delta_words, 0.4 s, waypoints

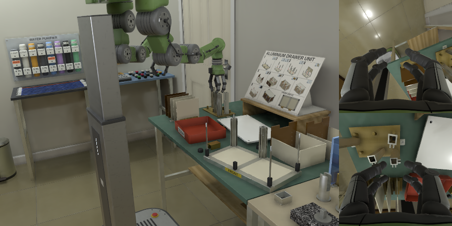R 254 451 1808, -1 100 0, 38 0 -93, 38, tips 18 -26 147, 18 27 147, -18 26 146, -18 -26 146. L -84 382 2074, 0 100 0, 100 0 -8, 40, tips 18 28 147, 18 -28 147, -18 -28 147, -18 27 146. Base. Camera 621, -2 30 95, 100 6 0

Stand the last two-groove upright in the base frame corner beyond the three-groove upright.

R down 29 near 1 ccw 1 open 1t500502500i500498499m500500500r500500500 L right 0 tipaway 0 close 1t500500500i500500500m500500500r500500500 B500500500
